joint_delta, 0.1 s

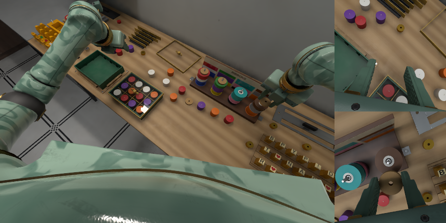R joints 60 64 -64 121 99 -112 -51, 422 -325 144, 15 -13 -98, -64 -77 0, 35. L joints 43 39 -31 107 67 -104 -113, 574 273 181, 57 -1 -82, 0 -100 1, 47. Torso joints 354. Base. Camera 122 9 568, 43 6 -90, 14 -99 0

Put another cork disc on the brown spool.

R500499501494500502496498 B500500500
